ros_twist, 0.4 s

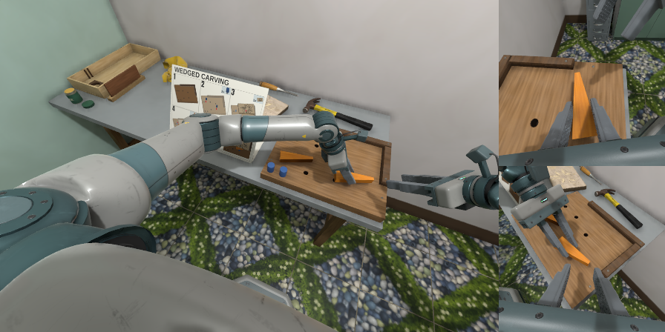R 588 -244 178, 46 45 -77, 70 -71 0, 46. L 633 -137 80, 14 -57 -81, -97 -24 0, 36. Base. Camera 123 28 686, 54 24 -81, 41 -91 0

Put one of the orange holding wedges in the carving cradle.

right_twist: {linear: {x: 0.000, y: 0.000, z: 0.000}, angular: {x: 0.00, y: 0.00, z: 0.00}}
right_gripper: {position: 0.046}
left_twist: {linear: {x: 0.017, y: 0.205, z: 0.039}, angular: {x: 0.01, y: -0.01, z: -0.21}}
left_gripper: {position: 0.026}
cmd_vel: {linear: {x: 0.000, y: 0.000}, angular: {z: 0.000}}
